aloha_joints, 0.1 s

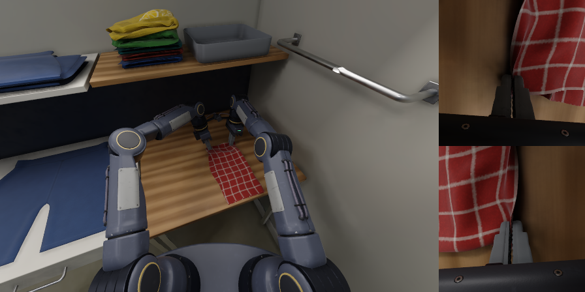R joints -12 76 -2 23 -8 95 -95, 639 -60 775, -21 13 -97, 93 33 -16, 2. L joints 6 67 42 53 -42 80 -39, 607 55 776, -12 -25 -96, -92 -34 20, 2. Torso joints 369. Base. Head 0 47. Camera 54 1 1382, 68 0 -73, 0 -100 0
[0.099, 1.167, 0.732, 0.924, -0.734, 1.404, -0.678, 0.02, -0.212, 1.333, -0.029, 0.395, -0.135, 1.663, -1.653, 0.02, 0.369, 0.000, 0.000, 0.000, 0.002, 0.821]

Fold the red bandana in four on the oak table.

[0.100, 1.171, 0.732, 0.923, -0.730, 1.410, -0.679, 0.00, -0.211, 1.335, -0.030, 0.398, -0.136, 1.661, -1.654, 0.01, 0.369, 0.000, 0.000, 0.000, 0.002, 0.821]
